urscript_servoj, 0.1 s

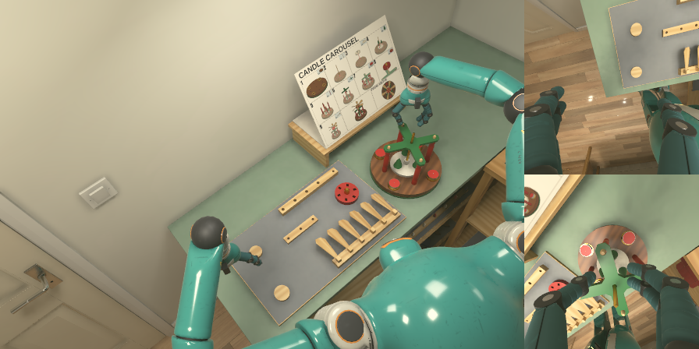R joints 122 61 -118 69 126 -81 136, 556 -306 212, -3 0 -100, -42 -91 1, 44, tips 0 -31 146, 12 30 146, -12 30 147. L joints 116 117 -76 121 -61 108 -58, 270 418 314, 1 1 -100, 0 -100 -1, 126, tips 0 75 145, 12 -74 147, -12 -74 147. Torso joints 477. Base. Camera -156 355 1286, 57 -10 -82, -37 -92 -14
servoj([2.1360, 1.0636, -2.0532, 1.2119, 2.1955, -1.4076, 2.3775]) # right
rq_move(167) # right
set_thumb([0.000, -0.031, 0.146]) # right
set_index([0.012, 0.030, 0.146]) # right
set_middle([-0.012, 0.030, 0.147]) # right
servoj([2.0165, 2.0486, -1.3287, 2.1063, -1.0632, 1.8918, -1.0064]) # left
rq_move(0) # left
set_thumb([0.000, 0.075, 0.145]) # left
set_index([0.012, -0.074, 0.147]) # left
set_middle([-0.012, -0.074, 0.147]) # left
set_torso([0.477])
set_base([0.000, 0.000, 0.0000])

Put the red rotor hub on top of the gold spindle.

servoj([2.1721, 1.0205, -2.0031, 1.2890, 2.1851, -1.4197, 2.2608]) # right
rq_move(166) # right
servoj([2.0155, 2.0474, -1.3298, 2.1062, -1.0637, 1.8905, -1.0060]) # left
